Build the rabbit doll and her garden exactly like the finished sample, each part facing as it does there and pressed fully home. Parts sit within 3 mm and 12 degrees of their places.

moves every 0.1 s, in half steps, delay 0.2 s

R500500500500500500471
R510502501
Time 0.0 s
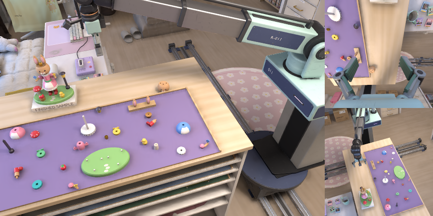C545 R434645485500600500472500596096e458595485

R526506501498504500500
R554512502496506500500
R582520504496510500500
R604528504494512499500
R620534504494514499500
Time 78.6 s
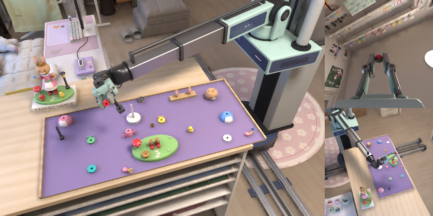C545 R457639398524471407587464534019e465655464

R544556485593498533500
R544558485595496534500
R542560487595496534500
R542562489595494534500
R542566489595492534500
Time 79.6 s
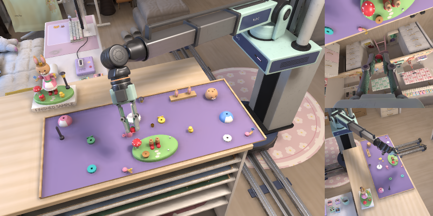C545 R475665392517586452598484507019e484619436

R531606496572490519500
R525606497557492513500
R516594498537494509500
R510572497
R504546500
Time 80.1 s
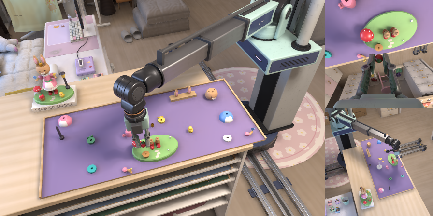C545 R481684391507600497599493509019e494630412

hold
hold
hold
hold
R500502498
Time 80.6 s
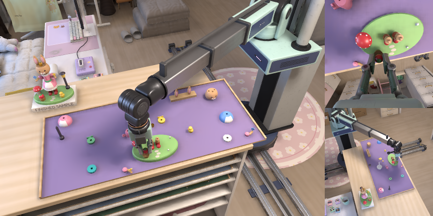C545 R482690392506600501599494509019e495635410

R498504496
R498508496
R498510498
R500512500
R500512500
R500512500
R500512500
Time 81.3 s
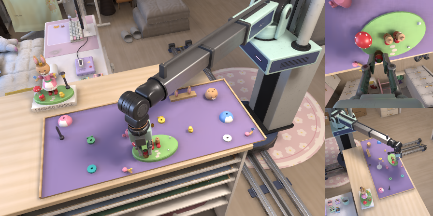C545 R481692391506600501599494509019e494636409

R500508500
hold
hold
R500502500
R500500500500500500512
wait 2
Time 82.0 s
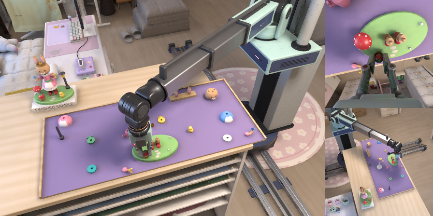C545 R481693391506600501599494509019e494637409

hold
R500496500
R500482500
R502466502500498500500
R517456510500486500500
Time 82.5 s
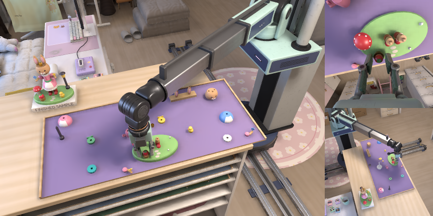C545 R481693391506600501599494509031e495637410

R535454524500470502508
R559458541498450502500
R578464556496434502500
R591472565496422502500
R596480570496416503500
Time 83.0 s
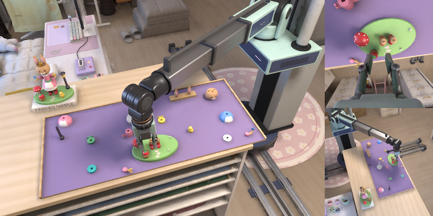C545 R487685395505600501596495527039e502629415

R598488570498414504500
R600494570498414504500
R600502570498412504500
R598512570498414502500
R593526568498418502500
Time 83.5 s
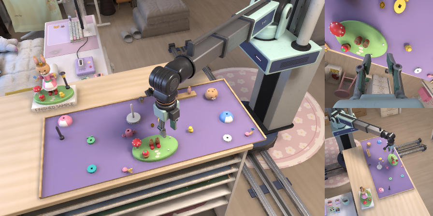C545 R506681409502600501566498575039e523627430

R583538560500428502500
R563546544500446502500
R539544527500464502500
R518534514500482500500
hold
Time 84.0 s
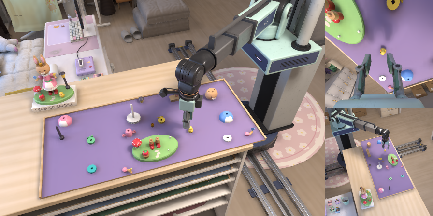C545 R524688422500600500520500598039e539633442

hold
hold
hold
R500508500
R500518500
R500532500
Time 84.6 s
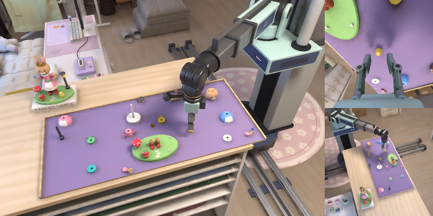C545 R524691422500600500517500599039e539636442

R500542500
R500542500
R500536500
R500526500
R500518500
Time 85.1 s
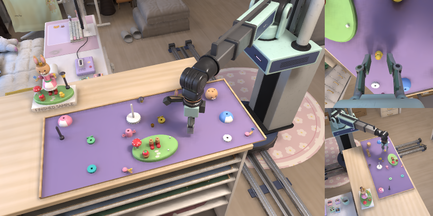C545 R524697422500600500517500599039e539642442

hold
hold
hold
R500500500500500500461
hold
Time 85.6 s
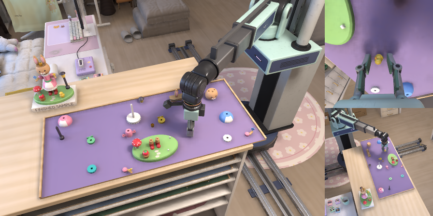C545 R524700422500600500517500599039e539644442

hold
hold
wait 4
R498484498500496500500
R495468493500488500500
R482458480500468500500
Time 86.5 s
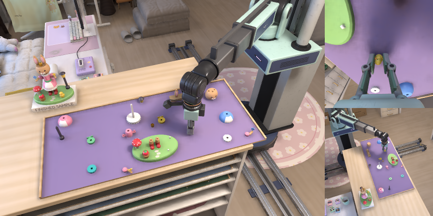C545 R524700422500600500517500599019e539643442

R468458464500446498500
R456464450500424498500
R446470443498410496500
R445478439498404496500
R443486437498402496500
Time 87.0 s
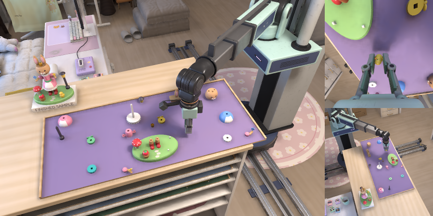C545 R520693417501600500486500599019e533637435

R443490437498400498500
R443496437496400498500
R445500441496404498500
R450508446496412498500
R463516457496432498500
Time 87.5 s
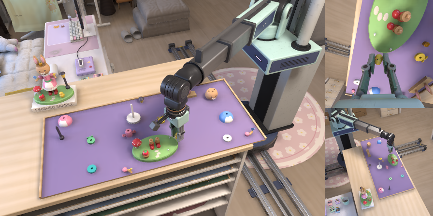C545 R507690403504600500423503563019e520635423

R475522471496452500500
R486520484498474500500
hold
hold
hold
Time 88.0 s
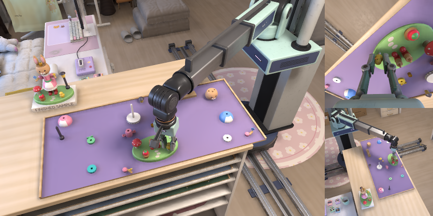C545 R502693397505600500406504535019e515638417

hold
R500502500500498500500
R498504500
R498508500
R498510500
R500510500
R500512498
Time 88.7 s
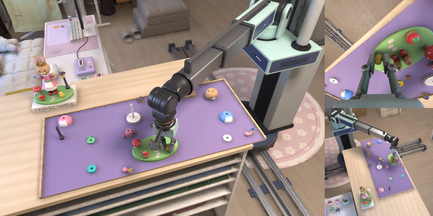C545 R502694397505600500406504533019e514639417

R500512498
R500514500
R500510500
hold
hold
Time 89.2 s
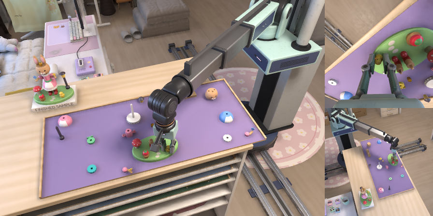C545 R502696397505600500406504533019e515640416

R498502500
R498500500500500498512
hold
hold
hold
R502496500
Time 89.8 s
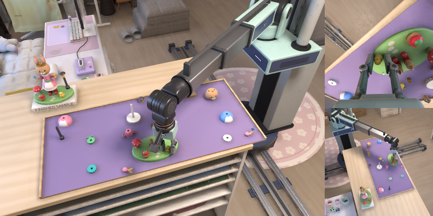C545 R501696397505600500406505533031e514640416

R500482500
R498460500500500502496
R488432503498502502500
R473412507498504504500
R442408513495508505500
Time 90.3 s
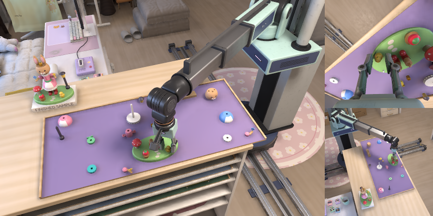C545 R501691397505600500406505533027e514636417

R411416520495512507500
R384430524493516509500
R372446527493518509500
R363460530493520511500
R361470530493520511500
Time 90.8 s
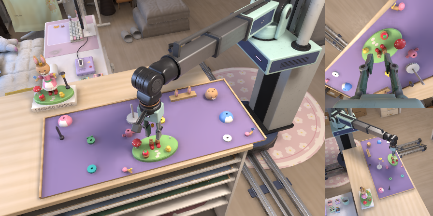C545 R484675400500600496409502541027e501622421

R359478531491522511500
R357482531491522511500
R357488531489522511500
R357494531489520511500
R357498533489520511500
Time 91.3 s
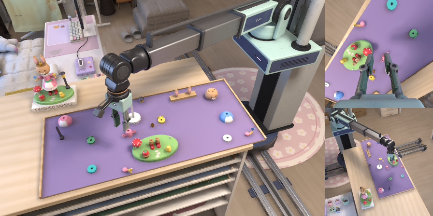C545 R456671406492599490416499554027e479618428

R357502531489520511500
R357504531489520511500
R357508531489520511500
R359514531489520511500
R359518531487520510500
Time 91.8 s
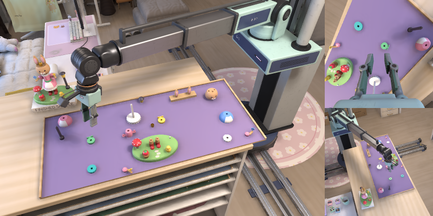C545 R428671412484597484424498565027e457619436

R366526528487520508500
R376530527489518509500
R403532521491514507500
R434532516493510505500
R465524508
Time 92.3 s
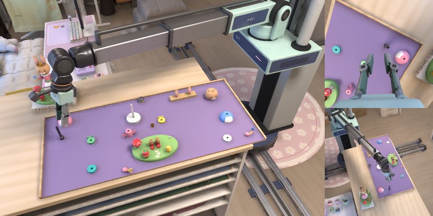C545 R402676417476595479433499574027e437624443

hold
hold
hold
hold
R498510500
R498520500
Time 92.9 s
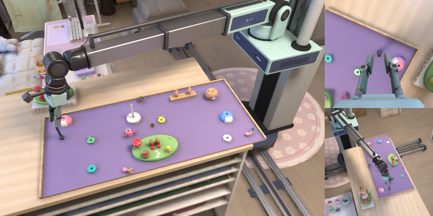C545 R397679418474594478435500576027e433627444

R498536500
R498548500
R500558500
R500564500
R500558500
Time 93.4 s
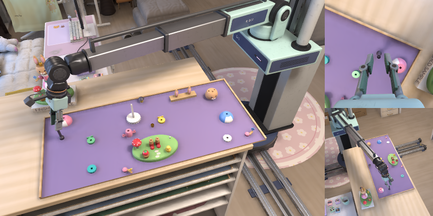C545 R397686418474594478435500576027e433634444

R500546500
R500532500
R500520500
R500510500
hold
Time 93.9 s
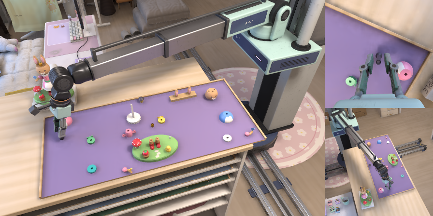C545 R397695418474594478435500576027e433642444

R500502500500500500473
R500500500
hold
hold
hold
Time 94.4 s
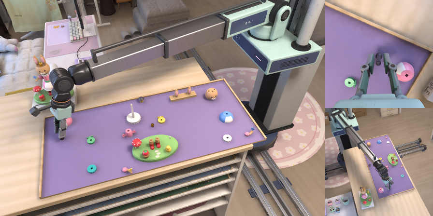C545 R397695418474594478435500576009e433642444

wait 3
R504484500
R512468499
R539454497500504500500
R567450494500508500500
R598454492502514500500
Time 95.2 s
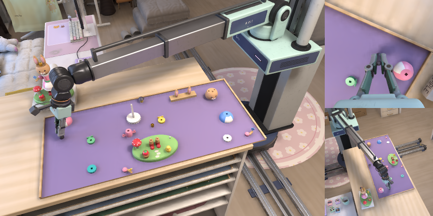C545 R399691418474594478435500576008e435639444

R618456492502516500500
R632464492502516498500
R636470492500516498500
R638476490500518498500
R638480490500518500500
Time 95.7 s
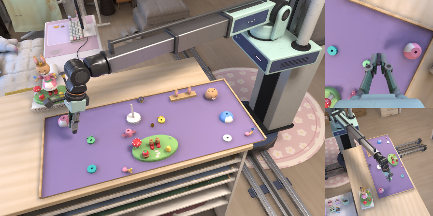C545 R418684417472594481442499582008e457631442

R640482489502518500500
R640486491502518500500
R640488489502518500500
R640492491500518500500
R640494491500518500500
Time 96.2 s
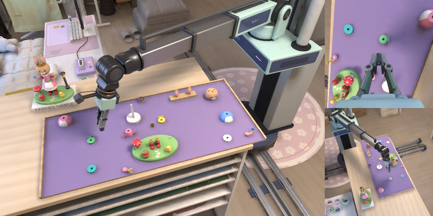C545 R446680415470594485453499588008e485628439

R640496491500518500500
R640500491500518500500
R640504489500518500500
R640510489500516500500
R638516490500516500500
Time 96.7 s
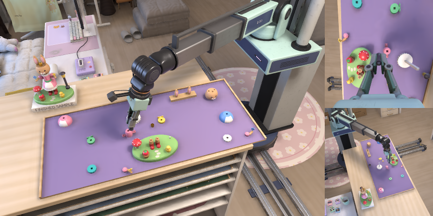C545 R474679413468594489465499593008e512628437

R630526491500516500500
R616536492500514500500
R583544494500510500500
R551544496500506500500
R522532499
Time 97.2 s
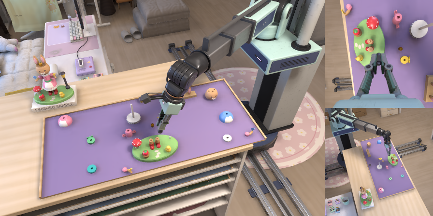C545 R500683412466594493475499597008e536633436

hold
hold
R502502500
hold
hold
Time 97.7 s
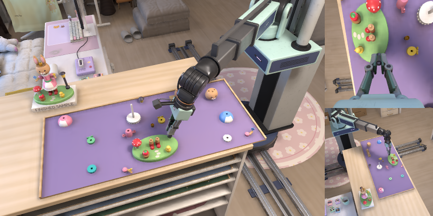C545 R505688411466594493477499597008e538636436

R500504500
R500508500
R500510500
R500512500
R500512500
R500512500
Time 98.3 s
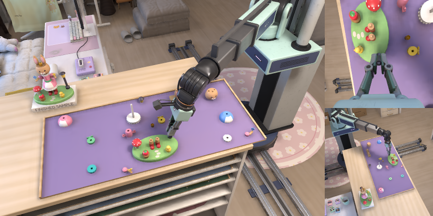C545 R505689411466594493477499597008e538637436

R500512500
R500512500
hold
hold
hold
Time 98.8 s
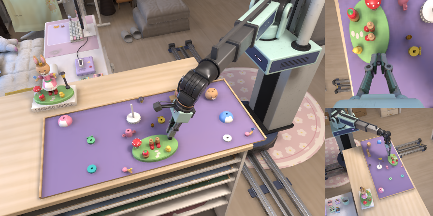C545 R505691411466594493477499597008e539639436

R500504500
R500500500500500498512
hold
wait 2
R500496500
R500480500
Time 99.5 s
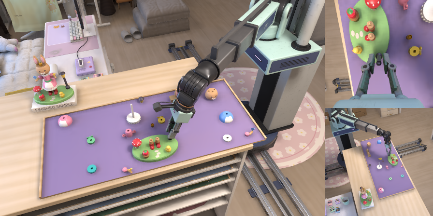C545 R505691412467594493477499597020e538639436

R500458500
R500428500
R498410504
R485410522500500496500
R472422549503500492523
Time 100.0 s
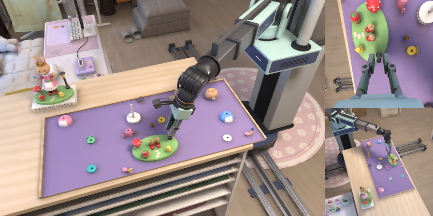C545 R505684411467594493477499597020e538631436

R454446583504502486500
R441470608504500480500
R431492625505500478500
R428508630505500476500
R428520630505500476500
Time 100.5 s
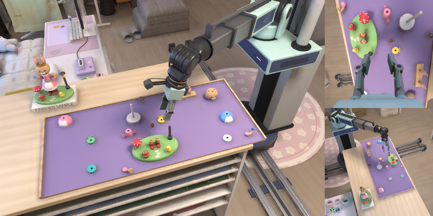C545 R496672427476597495477499597043e526621448

R428528628505500476500
R428540626505500478500
R431550625505502478500
R438562615504502480500
R445570602504500482500
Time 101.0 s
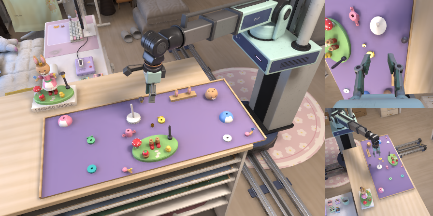C545 R483676450490599498477500597044e506624469

R459570574503500488500
R474562547503500492500
R487542523
hold
hold
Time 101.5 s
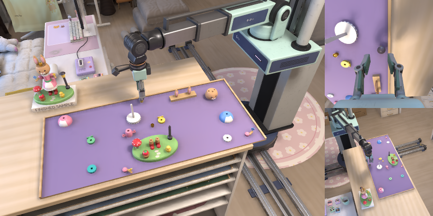C545 R474689467500600500477500597044e495635480

hold
hold
R500506500
R500514500
R500526500
R500534500
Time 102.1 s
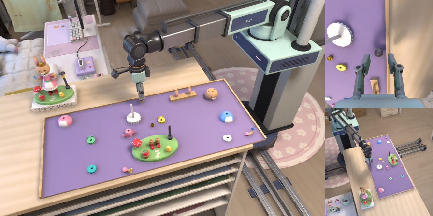C545 R473691467500600500477500597044e494636480

R500534500
R500528500
R500520500
R500514500
R500510500
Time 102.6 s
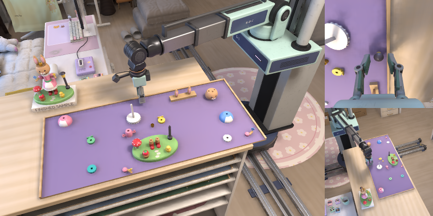C545 R473697467500600500477500597044e494642480

hold
R500502500
R500500500500500500460
R500500500500500500460
R500500500500500500460
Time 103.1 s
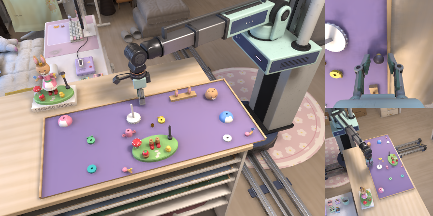C545 R473699467500600500477500597044e494643480

hold
R500500498498500500472
R500500500
hold
R500500500500500500500
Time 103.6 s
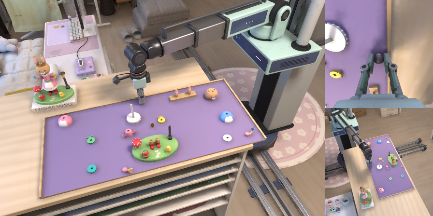C545 R473699467500600500477500597024e494643480

R500500500
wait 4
R500482500
R500460498496500500500
R501428494482500498500
R499404488464500496500
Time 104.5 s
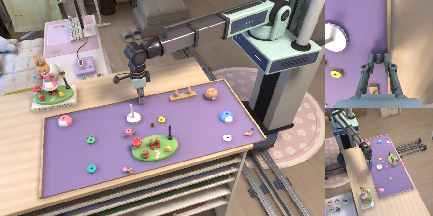C545 R473697467500600500477500597024e495641480

R498392480442500495500
R499392472424500493500
R500398468410500491500
R500406466402500490500
R500414464398500490500
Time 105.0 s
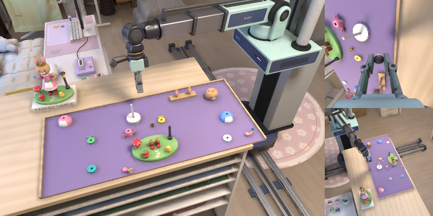C545 R473677463504593463478537590024e493627495

R498420464397500490500
R498424466395500489500
R498428468395502489500
R497434471393502489500
R497438471395502489500
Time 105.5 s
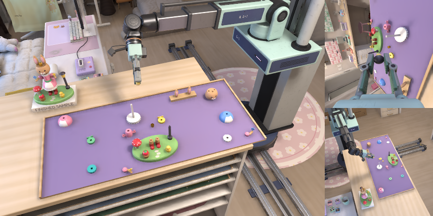C545 R473661456510547412483587545024e491636514

R497446473398502490500
R497452477406502491500
R496466481422502493500
R495480487440502495500
R497492494462500495500
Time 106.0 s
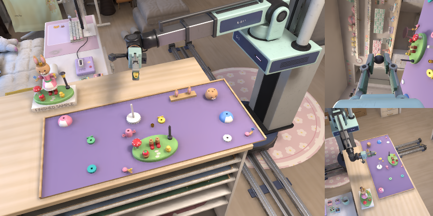C545 R473650450510483402490598482024e491658514

hold
hold
hold
hold
hold
